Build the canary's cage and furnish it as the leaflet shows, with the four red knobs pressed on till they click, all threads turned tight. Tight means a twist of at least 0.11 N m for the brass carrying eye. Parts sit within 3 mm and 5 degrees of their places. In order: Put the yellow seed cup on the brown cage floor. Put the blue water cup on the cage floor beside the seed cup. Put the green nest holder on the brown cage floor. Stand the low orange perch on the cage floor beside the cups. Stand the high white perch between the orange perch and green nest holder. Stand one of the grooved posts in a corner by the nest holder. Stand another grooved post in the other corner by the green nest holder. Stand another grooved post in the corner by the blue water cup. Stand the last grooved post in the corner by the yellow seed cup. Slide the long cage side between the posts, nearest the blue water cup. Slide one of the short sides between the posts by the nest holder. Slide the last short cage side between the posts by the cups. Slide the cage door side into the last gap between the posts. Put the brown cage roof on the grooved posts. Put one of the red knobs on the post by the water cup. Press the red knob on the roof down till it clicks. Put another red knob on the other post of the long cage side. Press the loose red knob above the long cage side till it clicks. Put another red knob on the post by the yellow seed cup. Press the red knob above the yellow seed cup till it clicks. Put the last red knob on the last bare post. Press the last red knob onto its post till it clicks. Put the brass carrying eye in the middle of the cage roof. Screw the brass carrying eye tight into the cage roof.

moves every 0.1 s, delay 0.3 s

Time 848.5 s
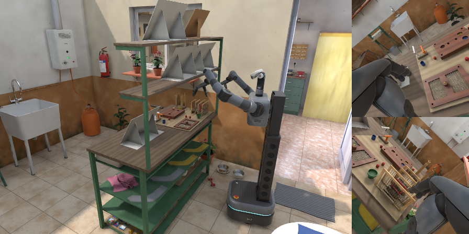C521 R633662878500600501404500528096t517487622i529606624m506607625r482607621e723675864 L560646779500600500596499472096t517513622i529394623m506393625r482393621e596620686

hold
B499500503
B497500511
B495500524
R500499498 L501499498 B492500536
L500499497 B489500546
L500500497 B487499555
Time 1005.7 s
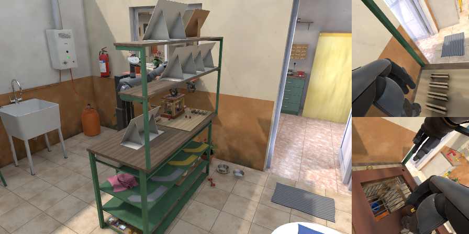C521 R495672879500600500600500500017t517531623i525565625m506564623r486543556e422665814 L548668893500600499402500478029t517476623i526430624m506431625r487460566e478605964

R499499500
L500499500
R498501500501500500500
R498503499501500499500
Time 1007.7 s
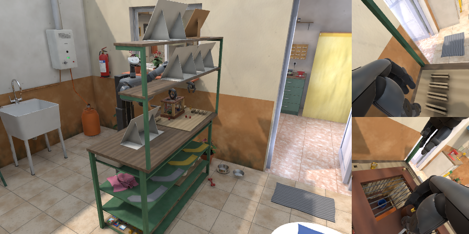C521 R494680879501600501600499500017t517531623i525565625m506564623r486543556e419670812 L548668893500600500402500478029t517476623i526430624m506431625r487460566e478605963

R500501500t502516495i499489497m500493497
R500500500t501506499i500496499m500498499
R499499500t500499500i500501500m500501500
Rt500499500i500501500m500501500
Rt500498500i500502500m500502500
Rt500498500i500502500m500502500
R500498500t500493500i501505500m500506500r500499502
R500492500t500492500i501507500m500509501r500498505
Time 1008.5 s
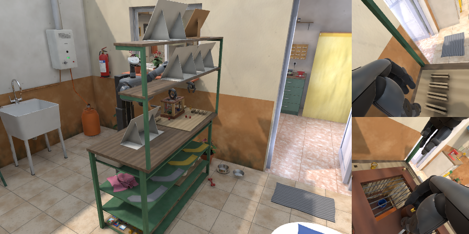C521 R494680879501600501600499500021t517529623i525568625m506566624r486543556e419670812 L548668893500600500402500478029t517476623i526430624m506431625r487460566e478605963

R499484500i500504500m500507501r500497506
R499478500m500502501r500498507
R499477499r500499505 L499501499
R496483492m500499500r500500504 L498506495500498500500
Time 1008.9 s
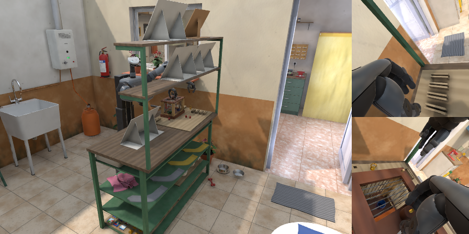C521 R494676879501600501600499500036t517522623i526574625m506574624r487541561e420669813 L548668893500600500402500478029t517476623i526430624m506431625r487460566e478605963

R492490482t500503501i500496500m500497500 L496513491500497500500
R488495471t501504500i500497500 L494519485500493500500
R484499462t501512498i500494499m500494498r500500499 L492524480500488500500
R481504457t500503499i500498499m500498499r500500501 L491528478501485500500
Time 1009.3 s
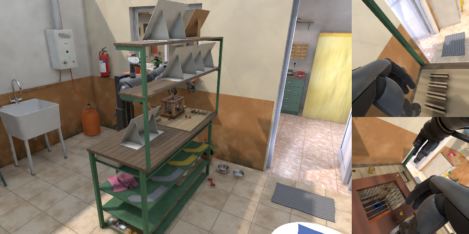C521 R492669876501600501600499500035t517521623i526573625m506573625r487540566e420666811 L547671892500600499403500475029t517476623i526430624m506431625r487460566e479605961

R480508455t500499500m500499500 L490531477501484500500
R480514456i500501500m500501501r500500501 L489533477500484500500
R482519458499500501500i500501501e462513476 L490533477500483500500
R486525462e462512480 L490533478500483500500
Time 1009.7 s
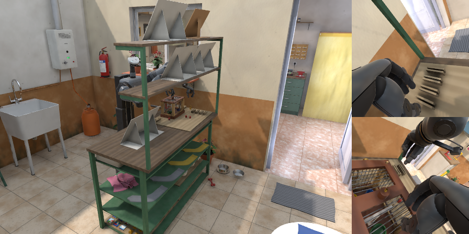C521 R483671855502600501600498500026t517526623i526569624m506569624r487540567e408672800 L543685881500600500412500453029t517476623i526430624m506431625r487460566e483607947

R490531465 L490533478500484500500
R495538471 L490533478500484500500
R499543478 L490533478500483500500
R501546485499501501500 L491532478500484500500
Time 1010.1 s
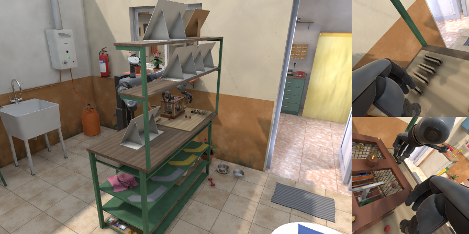C521 R477681840501600501600499500028t517525623i526570625m506570624r487540567e390678791 L539698872500600500425500434029t517476623i526430624m506431625r487460566e486614930

R502545489 L492530480500486500500
R503539492 L492526483499488500500
R502531495 L493521486499490500500
R501522497 L495515490500494500500
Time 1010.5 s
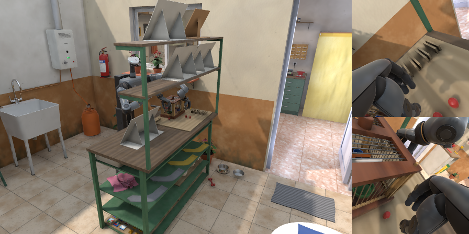C521 R477701832500600500600500499028t517525623i526570625m506570624r487540567e380686791 L535712863500600501443501418029t517476623i526430624m506431625r487460566e486627914

R501514499 L497511495
R500507500 L499506498
R500502500
hold
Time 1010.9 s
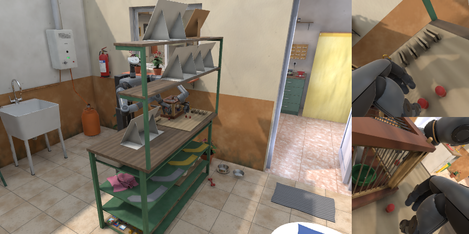C521 R478712831500600500600500499028t517525623i526570625m506570624r487540567e376689792 L533720858500600501452500413029t517476623i526430624m506431625r487460566e484635907

hold
L500505499500500499500
L500512499
L500516500
L500516501t500498500i500502500m500503500
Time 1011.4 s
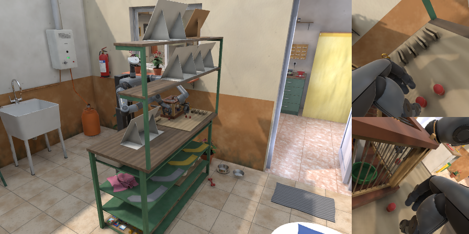C521 R478712831500600500600500499028t517525623i526570625m506570624r487540567e376689792 L533720858500600500451500413029t517476623i526430624m506431625r487460566e484636907

L499514501t500492500i499508500m500509500
L500511500t500489500i499511500m500511500
L500506500t500498500i500501500m500501500
Lt501494498i500502499m500502498r500500499
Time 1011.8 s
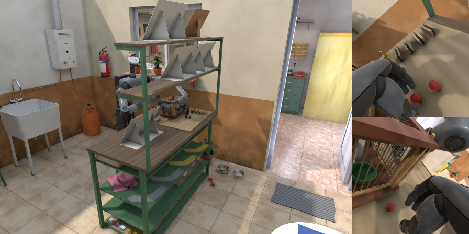C521 R478712831500600500600500499028t517525623i526570625m506570624r487540567e376689792 L532727858500600501451501413027t517475623i525431624m506432625r487460566e484640906

Lt501489496i500503498m500504497r500500497
Lt501485496i499508498m500508497
Lr500500497
L500498500t501489497r500500497
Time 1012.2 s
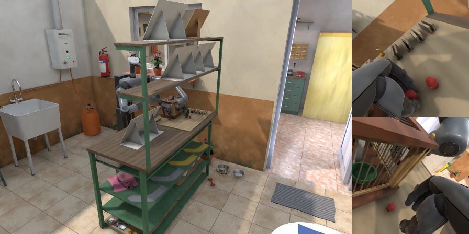C521 R478712831500600500600500499028t517525623i526570625m506570624r487540567e376689792 L533729858500600501451501413014t517468623i525437624m506438624r487460566e483641905

L500491501i499507498
L501481502r500500497
L503469506r500500497
L504460511e503469515
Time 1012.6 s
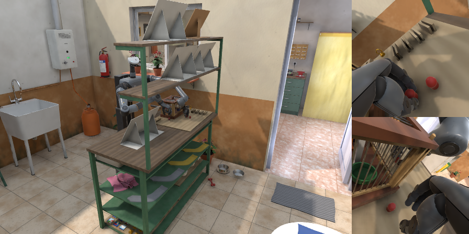C521 R478712830500600500600500499028t517525623i526570625m506570624r487540567e376689792 L533728858500600501451501413010t517465622i525438624m506440624r487460562e484640906

L505455517r500499497
L504453522
L503453526
L501454529r500499499
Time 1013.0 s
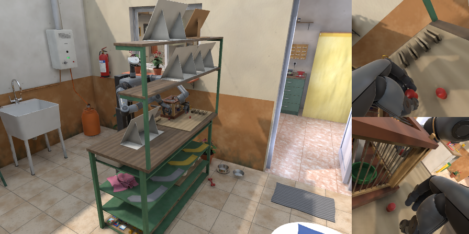C521 R478712830500600500600500499028t517525623i526570625m506570624r487540567e376689792 L534714861501600500451501413010t517465623i525438624m506440624r487459559e485628912

L498457531
L495459533
L489463535
L484470535
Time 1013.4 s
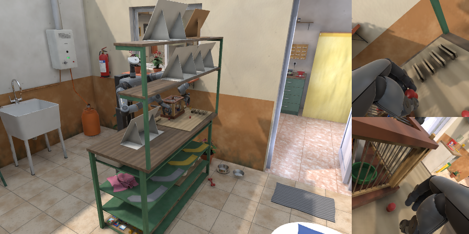C521 R478712831500600500600500499028t517525623i526570625m506570624r487540567e376689792 L535691875501600500451500413010t517465623i525438624m506440624r487458557e485614927

L482478532e489482535
L482486527
L485493519
L490498512
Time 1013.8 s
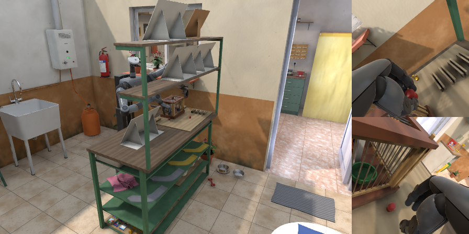C521 R478712831500600500600500499028t517525623i526570625m506570624r487540567e376689792 L530679888501600500451500413010t517465623i525438624m506440624r486458556e481604945

L496500506
hold
hold
hold
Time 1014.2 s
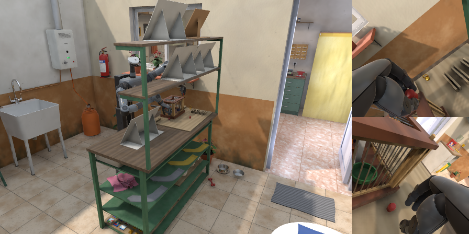C521 R478712831500600500600500499028t517525623i526570625m506570624r487540567e376689792 L524676896500600500451500413010t517465623i525438624m506440624r486458556e479602952

hold
L499502499500500498500
L499504498500500497500
L499504498501500497500
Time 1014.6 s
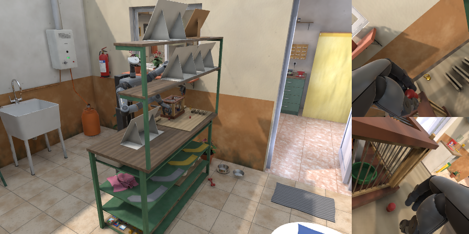C521 R478712831500600500600500499028t517525623i526570625m506570624r487540567e376689792 L524676896500600500451501413010t517465623i525438624m506440624r486458556e480602952

L499505499501500498500
L500505500
L500505500500500499500
L500505500
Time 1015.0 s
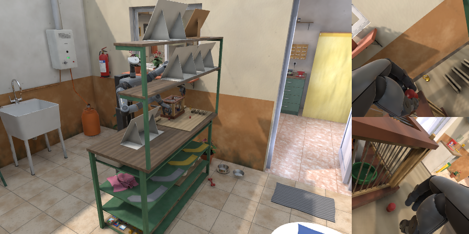C521 R478712830500600500600500499028t517525623i526570625m506570624r487540567e376689792 L524678895504600501451503413010t517465623i525438624m506440624r486458556e480602950

L500505500
L500505500
L500505500
hold
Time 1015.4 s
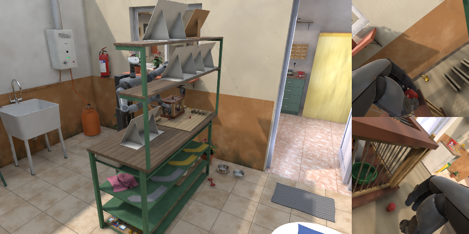C521 R478712831500600500600500499028t517525623i526570625m506570624r487540567e376689792 L524680895505600501451504413010t517465623i525438624m506440624r486458556e480603950

hold
Lt502492498i500506499m500504499
Lt501497499i500502499m500501499
Lt500501500i500499500m500499500
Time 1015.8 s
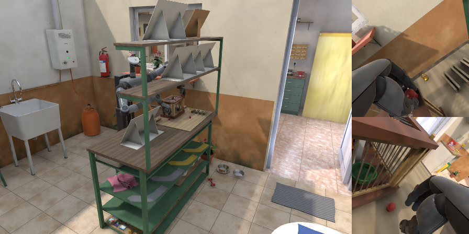C521 R478712831500600500600500499028t517525623i526570625m506570624r487540567e376689792 L524681895505600501451504413010t517465623i525438624m506440624r486458556e481603950

L501498500500500501500t500501500i500499500
L501496500499500503500t500502501i500499500m500498501r500501502
L501494500499500503500t501490498i500506499m500504499r500502509
L501494501499500503500t503478492i499512496m500510496r500501506
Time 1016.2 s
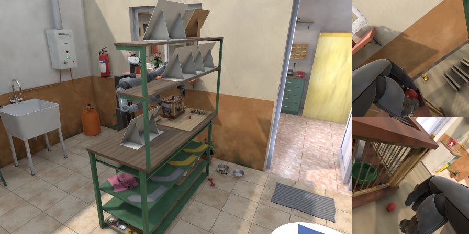C521 R478712831500600500600500499028t517525623i526570625m506570624r487540567e376689792 L524681895505600501451503413013t517467623i525437625m506439624r486458556e481603950

L501495501t504470487i499516495m500514494r500500501
L501497501500500501500t503473488i499515494
Lt503473488i499517494m500514494
Lr500500497
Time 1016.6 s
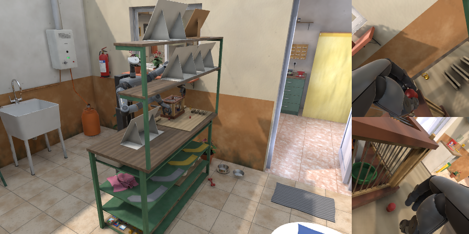C521 R478712831500600500600500499028t517525623i526570625m506570624r487540567e376689792 L525679896500600500451500413008t517463622i525438624m506440624r487459562e480603951

hold
L499502500r500499497
L499504500
L500505500
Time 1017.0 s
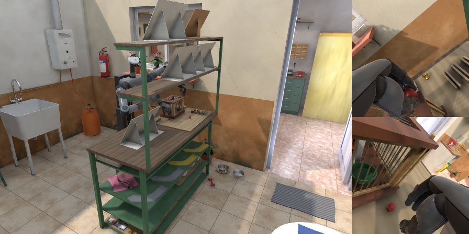C521 R478712831500600500600500499028t517525623i526570625m506570624r487540567e376689792 L525678896500600500451500413008t516464622i525438624m506440624r487459559e480603951

L500505500
L500505500
L501505500
L501504500
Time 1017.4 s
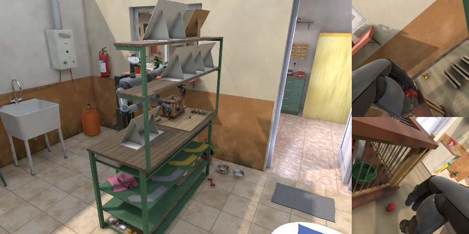C521 R478712831500600500600500499028t517525623i526570625m506570624r487540567e376689792 L524680895500600500451500413008t516464622i525439624m506441624r487458557e481604951

L500504500
Lt505474488i499515494m500513493r500499499
hold
hold
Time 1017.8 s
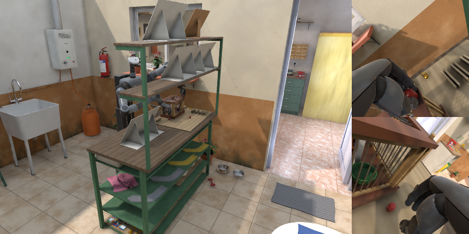C521 R478712831500600500600500499028t517525623i526570625m506570624r487540567e376689792 L524682895500600500451500413008t516464622i525439624m506441624r487458557e481604950

hold
L500504500
L499505500
L500508500
L500510500
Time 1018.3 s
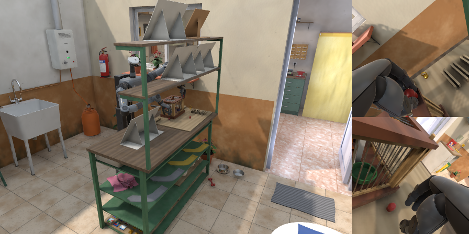C521 R478712831500600500600500499028t517525623i526570625m506570624r487540567e376689792 L524682895500600500451500413008t516464622i525439624m506441624r486457556e481604950

L501512500
L501515500t504473488i499515495
L501517500
L503502499500500501500
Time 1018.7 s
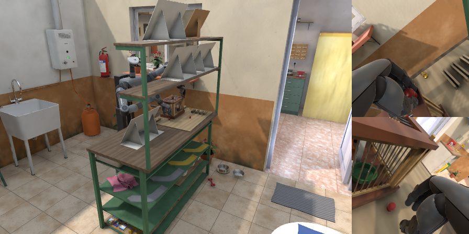C521 R478712831500600500600500499028t517525623i526570625m506570624r487540567e376689792 L524682895501600500451501413007t517464622i525438624m506441623r486457556e481605950

L503502500
hold
hold
L499503501500500501500
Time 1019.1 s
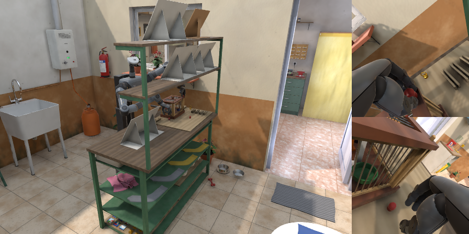C521 R478712831500600500600500499028t517525623i526570625m506570624r487540567e376689792 L525682895502600500452501413007t517463622i525438624m506441623r486457556e481605950

hold
hold
hold
hold
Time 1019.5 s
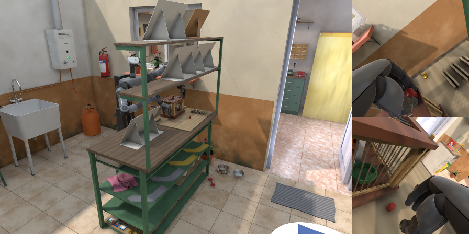C521 R478712831500600500600500499028t517525623i526570625m506570624r487540567e376689792 L524682895501600500452501413007t517463622i525438624m506441624r486457556e481605950

L499502501500500502500t503482493i499510497m500508496
Lt501496499i500502499m500502499
L501501501t500501500i500499500m500499500
Lt500501500m500499500
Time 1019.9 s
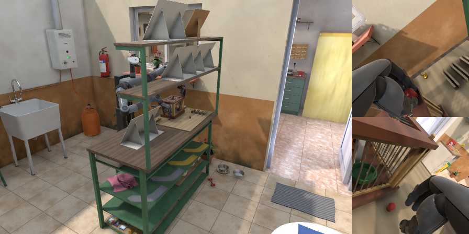C521 R478712831500600500600500499028t517525623i526570625m506570624r487540567e376689792 L524682895501600500451501413007t517463622i525438624m506441624r486457556e481605950

Lt500501500i500498500m500498500
L500501500t500501500i500497500m500498500
L500498500t500505500i501494500m500495500r500501503
L501495500t500507500i501494500m500494500r500501505
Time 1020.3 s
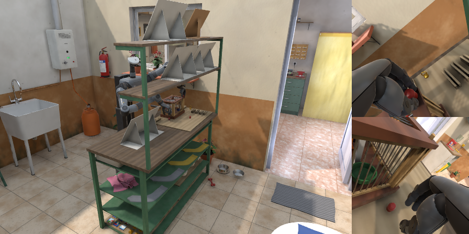C521 R478712831500600500600500499028t517525623i526570625m506570624r487540567e376689792 L524682895500600500451500413012t516466623i525437624m506439624r486457556e481605950

L501492500t501506501i500496501r500501505
L500490501500500501500t501499501i500501501m500502501r500502508
L500490501i500504501
L501491501t500495500i499506499
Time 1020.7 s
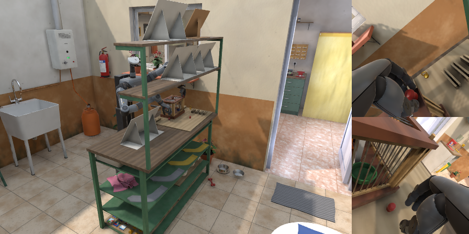C521 R478712831500600500600500499028t517525623i526570625m506570624r487540567e376689792 L525680895499600500452500413024t516472623i526431624m506433624r487458560e481604951

L501493500t500495500i499507500m500505500
L500496500i499506500m500505500
L500498500t500496500i500505500m500506500
Lt500496500i499507500m500506500
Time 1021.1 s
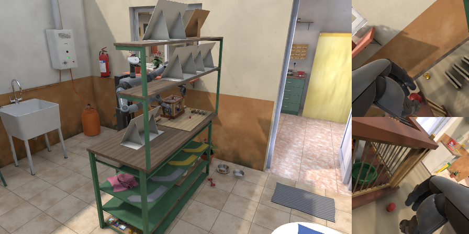C521 R478712831500600500600500499028t517525623i526570625m506570624r487540567e376689792 L525676896499600500452499412016t517469624i525435625m506437625r487460566e480603952

Lt500496500i499506500m500506500
Lt500496500i499506500m500506500
Lt500496500i500505499
Lt500495500m500500499
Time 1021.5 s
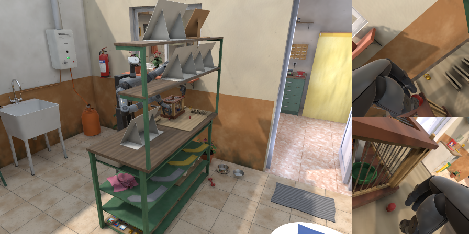C521 R478712831500600500600500499028t517525623i526570625m506570624r487540567e376689792 L525675896498600500452499413004t517464624i524443625m506444625r487460566e480603952

Lt500494498i500504499m500504498
Lt502483493i499509497m500510495r500500498
Lt503474488i499515494m500515493r500500497
L500502499t503476488m500513493
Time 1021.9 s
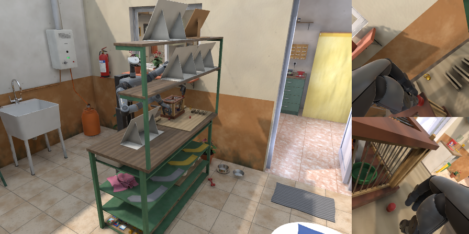C521 R478712831500600500600500499028t517525623i526570625m506570624r487540567e376689792 L525675896498600500452499413000t517460624i524448625m506446625r487460566e480603952

L500503498500500499500t502484493i499512495m500507496r500500497
L500505499t502485494i499511496m500506497r500500497
L501507500t503482492i499513495m500507496
L501509500t503478490i499515494m500509495r500500497
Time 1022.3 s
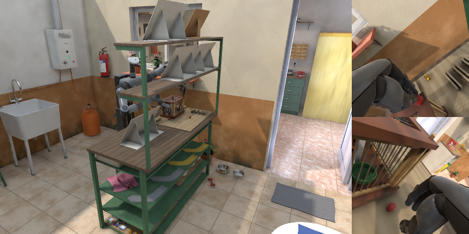C521 R478712831500600500600500499028t517525623i526570625m506570624r487540567e376689792 L525675895499600500452500412000t517456622i524448625m506453623r487460563e480603951

L501510500t503480491i499514494m500508495
Lt502485494i499511495m500506497r500499498
Lt502488495m500505497
Lt502486494m500506497r500499500
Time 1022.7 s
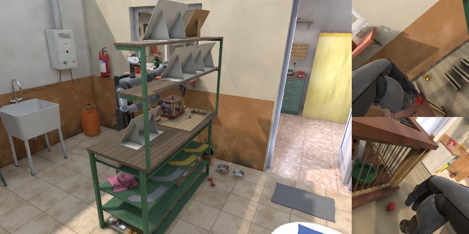C521 R478712831500600500600500499028t517525623i526570625m506570624r487540567e376689792 L525676895500600500452500412000t516456622i524448625m506452623r487460560e480603951

hold
hold
L501505500t502493497i500506498m500500499r500500502
L500500500t501508500i501493499m500488501r500501505
L500493500t500519501i501486500m500480502r500501506
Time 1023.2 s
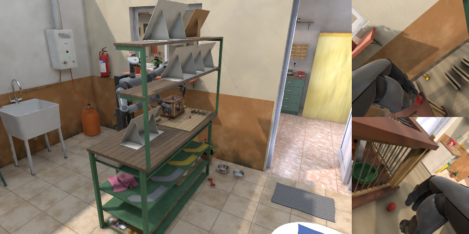C521 R478712831500600500600500499028t517525623i526570625m506570624r487540567e376689792 L525676895500600500452500412000t516456622i524447625m506452623r487459559e480603951

L500486499t500519502i501485500m500484501r500501506
L500484497i501489500m500488500r500500503
L502489493m500495500
L507500486500501500500
